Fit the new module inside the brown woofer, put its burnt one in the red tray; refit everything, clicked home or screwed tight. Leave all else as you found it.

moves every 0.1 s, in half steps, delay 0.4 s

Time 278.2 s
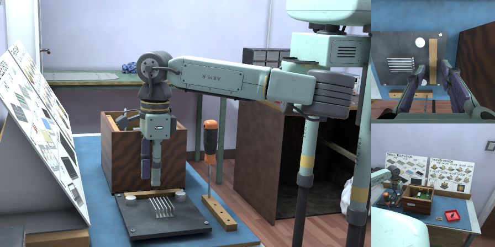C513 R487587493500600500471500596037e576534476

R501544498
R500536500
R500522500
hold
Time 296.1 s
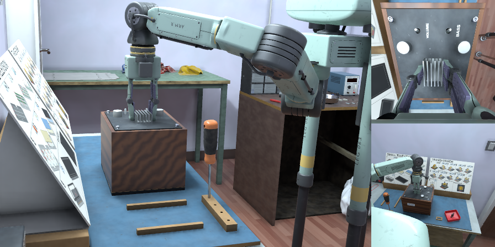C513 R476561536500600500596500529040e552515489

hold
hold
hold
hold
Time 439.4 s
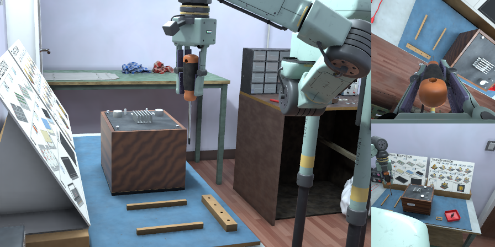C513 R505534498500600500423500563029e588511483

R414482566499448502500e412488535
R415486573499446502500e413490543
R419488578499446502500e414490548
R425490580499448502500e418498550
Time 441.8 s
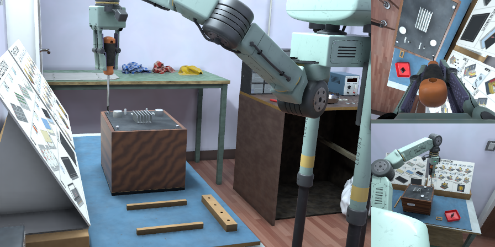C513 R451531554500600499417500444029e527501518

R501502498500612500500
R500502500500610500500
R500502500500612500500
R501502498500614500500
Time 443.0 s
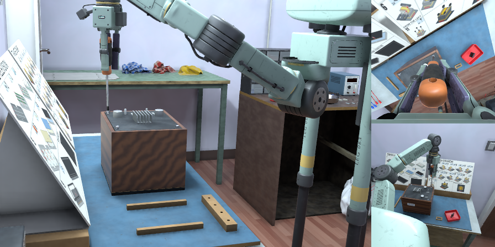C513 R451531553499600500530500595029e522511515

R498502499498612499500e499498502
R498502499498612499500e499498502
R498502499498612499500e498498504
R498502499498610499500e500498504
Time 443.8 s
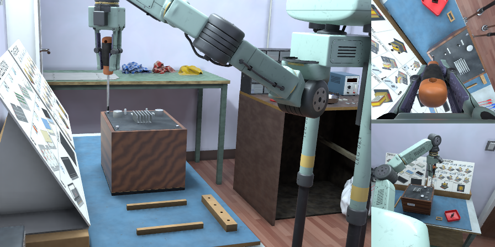C513 R450531553500600501592500462029e522511515

R499502502498612499500
R500502500499606502500e502500496
R500502500499564502500
R498502499500524500500
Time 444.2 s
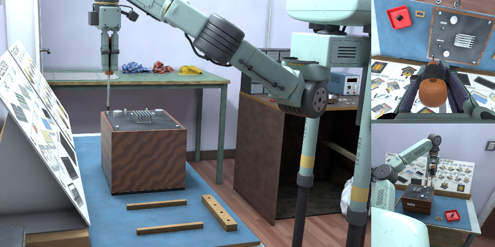C513 R450531554501600500525500403029e521510516

hold
hold
R500496500499490502500
R500492500499474502500
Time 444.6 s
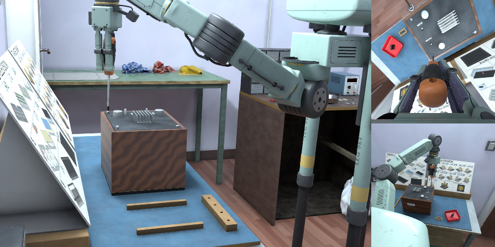C513 R450531554501600500474500403029e521511516

R498492499499442502500
R500494500500412500500
R501498498500398500500
R501500498500396500500e512478502
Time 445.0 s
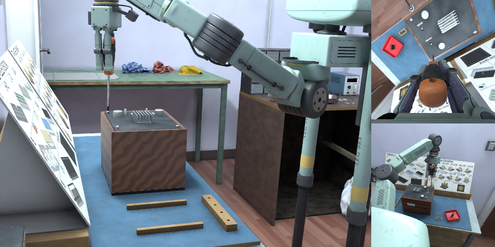C513 R450531554501600500479500402029e521510516

R500500500500396500500
R501498498500394500500
R501498498500396500500
R501498498500396500500
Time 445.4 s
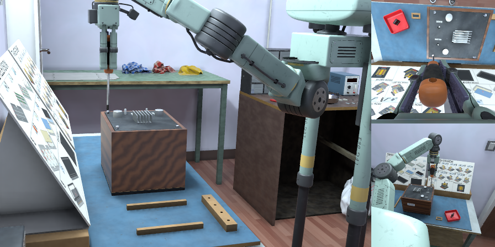C513 R450530553500600500542500409029e523508517

R502500501500392500500
R502500501500394500500e505496498
R503500499500394500500
R501500498500394500500e500504496
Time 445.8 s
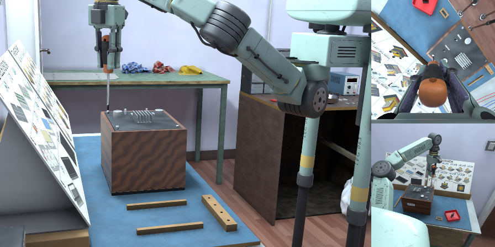C513 R450530553501600500596499473029e526502518

R500498500500396500500
R502500501500394500500e499504497
R502498501499394502500e499504497
R500500500500396500500
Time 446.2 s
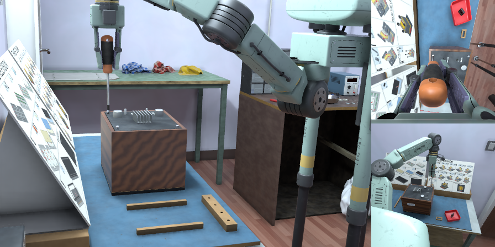C513 R451530553500600501587500549029e527501517

R501500503500396500500e500500500
R501500503500394500500
R500500500500396500500e498502499
R500498500500396500500e496504500
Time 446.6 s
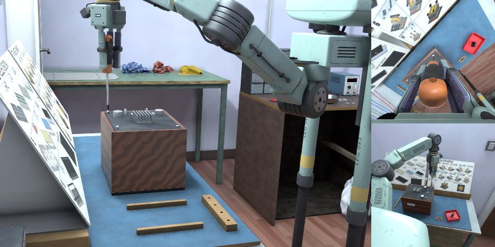C513 R451530553500600500528500596029e527501517

R499500502500394500500
R499500502500394500500e499500502
R501498503500394500500
R499502502500400500500e501494503
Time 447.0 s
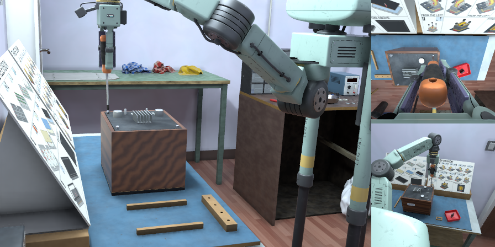C513 R451530553499600500461500592029e527501517

R500504500500422500500e498502499
R500510500500456500500e493516492
R500508500500522500500e489522490
R500504500500578500500
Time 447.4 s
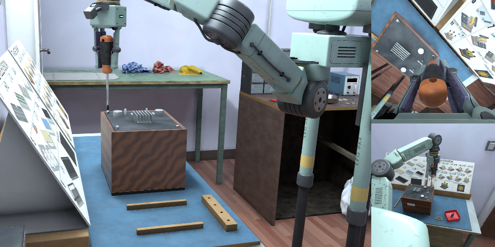C513 R451530554500600500408500538029e527501517

R500502500500606500500
R501502498501610498500
R501502498501612498500e497512496
R501502498501610498500
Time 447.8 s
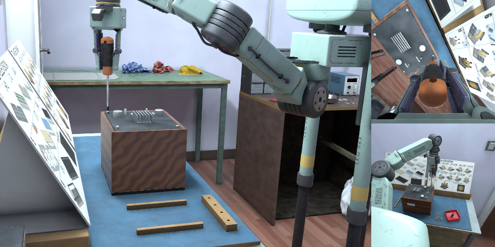C513 R451531554500600499404500529029e526503516

R501502498500610500500
R499502497501610498500
R499502497501610498500
R498502499501612498500
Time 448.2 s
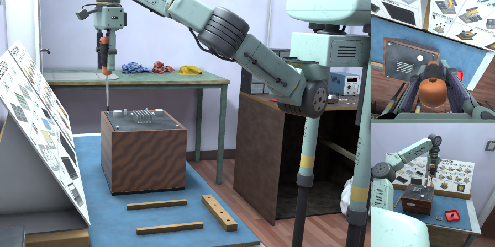C513 R451531554499600500455500589029e524507515

R500502500500610500500e496508500
R500502500500612500500e500500500
R498502499500610500500
R498502499501612498500e499498502
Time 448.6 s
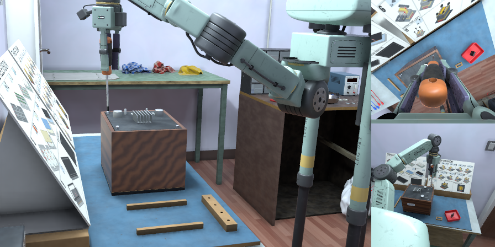C513 R451531553499600500534500594029e522510515

R498502499498612499500
R498502499498612499500e501496503
R498502499500610500500
R498502499500610500500e501498503
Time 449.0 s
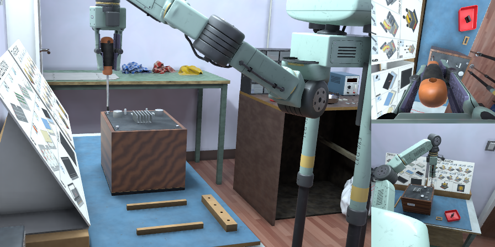C513 R451531553500600501592500540029e522511515

R500502500498612499500
R499502502497610501500e501496503
R499502502500612500500e502496501
R498502499500610500500
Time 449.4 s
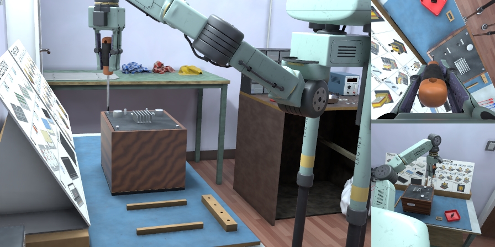C513 R450531553500600501587500450029e521511515

R500502500500610500500e500500500
R499502502499606502500
R500502500499564502500e501498498
R500502500500524500500
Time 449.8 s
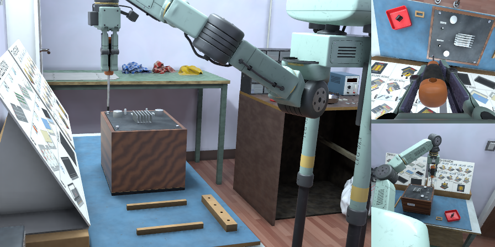C513 R450531554501600501534500406029e521511516

R498502499500504500500
hold
hold
R500496500499490502500
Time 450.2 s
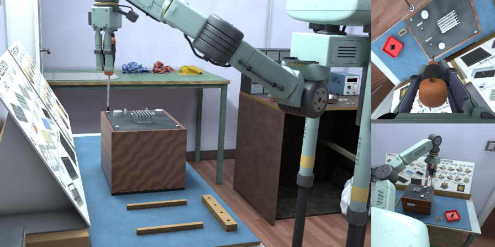C513 R450531554500600500475500403029e521511516

R500492500499474502500
R498492499499442502500
R500496500500412500500
R501498498500396500500
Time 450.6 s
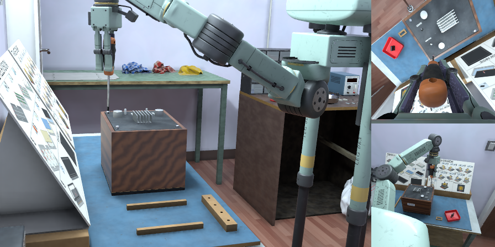C513 R450531554501600500476500403029e521511516

R501498498500396500500
R500498500500394500500e513476505
R501500498500394500500
R501498498500394500500
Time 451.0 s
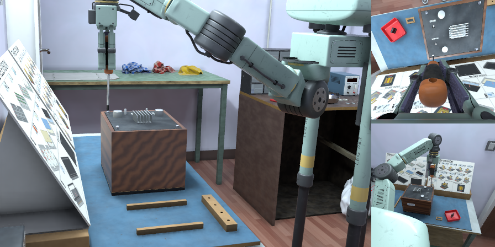C513 R450530554500600500523500403029e522509516

R501500498500396500500
R500500500500394500500
R502500501500394500500e503498499
R502498501500394500500
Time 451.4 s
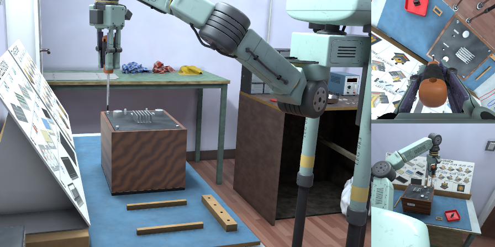C513 R450530553500600500585500447029e525504517

R501500498500394500500e500506496
R502498501500394500500
R502500501500396500500e503498499
R502498501500392500500e501502498
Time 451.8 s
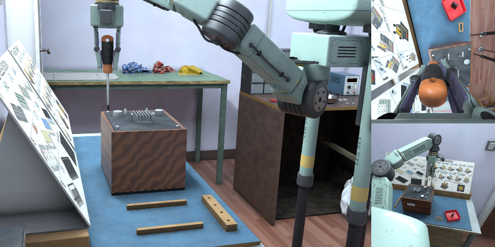C513 R451530553500600500598500521029e527502517

R500500500500394500500
R500500500500394500500e499504497
R501498503499396502500
R501500503500396500500e502496501
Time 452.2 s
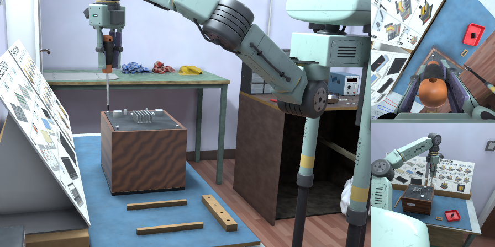C513 R451530553500600500554500584029e527501517

R502500501500394500500e497502501
R500500500500396500500
R499500502500394500500e496504500
R499498502500394500500
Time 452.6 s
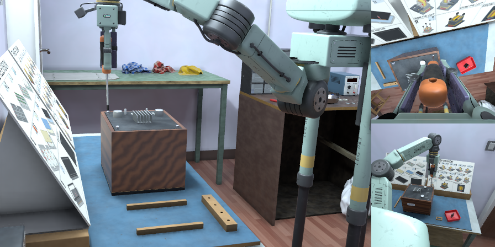C513 R451530554500600500470500595029e527501517

R499502502500400500500e501494503
R500504500500424500500e500502500
R500510500500458500500e492516494
R500508500500520500500e489522490
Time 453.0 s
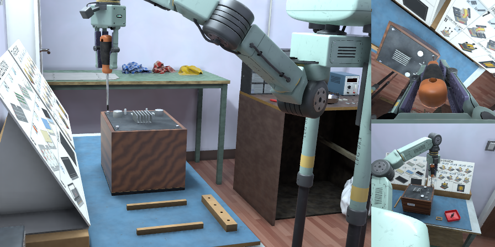C513 R451530554500600500411500547029e527501517

R500502500500578500500
R500502500500604500500
R501502498500612500500
R501502498501614498500e496514495
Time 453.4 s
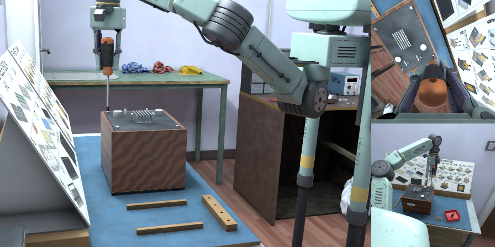C513 R451531554500600500401500514029e527502517

R499502497501612498500
R499502497501610498500
R501502498500610500500
R501502498500614500500
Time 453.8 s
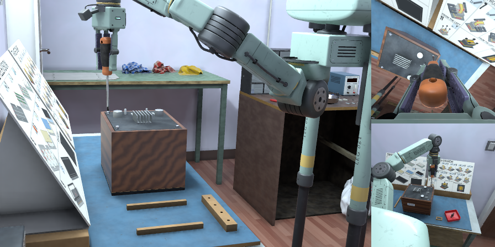C513 R451531554499600500446500584029e524507515

R499502497501612498500
R498502499501610498500e494506503
R498502499500610500500
R500502500500612500500e499498502
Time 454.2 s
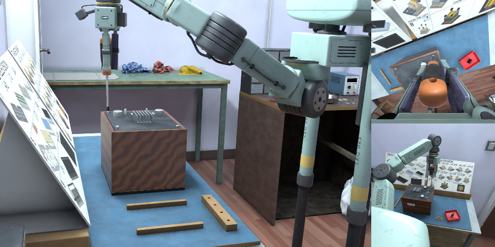C513 R451531554499600500514500599029e523509515

R498502499498612499500e501496503
R498502499498610499500e501496503
R498502499498610499500e501498503
R498502499500612500500
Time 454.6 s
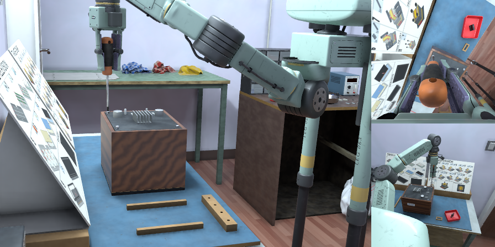C513 R451531553500600501588500548029e522511515

R498502499500614500500e499498502
R499502502498610499500
R499502502497610501500e501496503
R499502502499610502500e502496501
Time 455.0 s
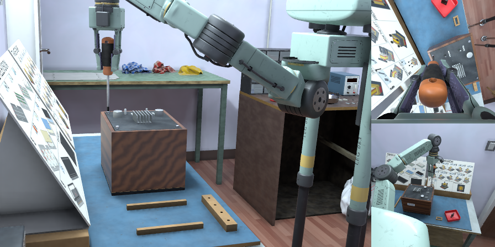C513 R450531553500600501595500469029e521511515

R500502500500612500500
R500502500500612500500e500500500
R499502502500602500500
R500502500500564500500e503498499
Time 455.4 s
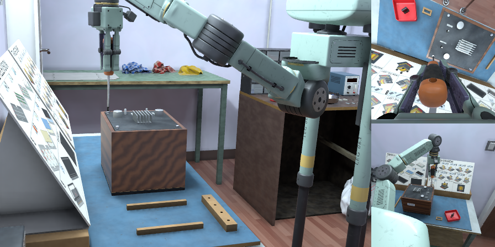C513 R450531554500600500543500410029e521511516

hold
hold
hold
R500496500498490499500
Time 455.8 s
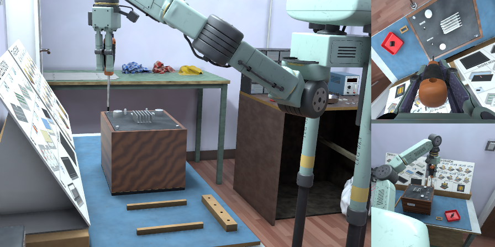C513 R450531554501600500478500402029e521511516

R498492499498474499500
R500492500499442502500
R500496500499412502500
R501498498500400500500
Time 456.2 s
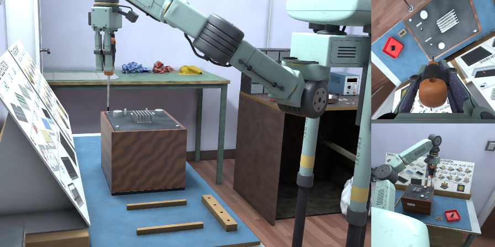C513 R450531554501600500475500403029e521511516

R498498499500396500500
R500500500500394500500
R501500498500396500500
R501498498500394500500e517476502
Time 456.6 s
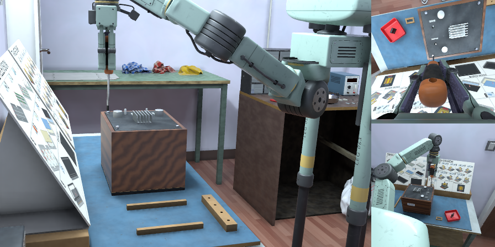C513 R450530554500600500522499403029e522508516

R501498498500392500500
R503498499500394500500
R503500499500394500500e505500496
R502500501499394502500
